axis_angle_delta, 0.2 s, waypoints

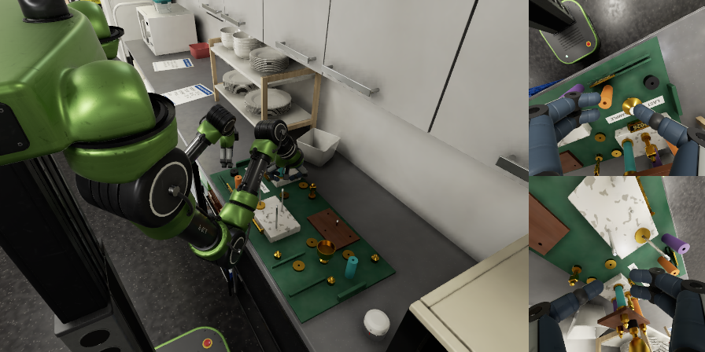R 532 104 1170, 5 31 -95, -85 50 12, 31, tips 0 -25 130, 12 23 131, -12 23 131. L 417 323 1142, 0 0 -100, 52 86 0, 40, tips 0 29 130, 12 -28 131, -12 -28 131. Base. Camera 82 -623 1856, 36 70 -62, 89 -46 -1

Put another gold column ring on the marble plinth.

right position: 2.4 1.2 0.5; rotation: 0.70 0.13 -0.70 25.8; gripper: 3.3; thumb: 0.0 -0.1 0.0; index: 0.0 0.1 0.0; middle: 0.0 0.1 0.0
left position: 1.5 -3.0 -1.9; rotation: 0.00 0.01 1.00 11.0; gripper: 4.0; thumb: 0.0 0.0 0.0; index: 0.0 0.0 0.0; middle: 0.0 0.0 0.0
base: 0.0 0.0 0.0
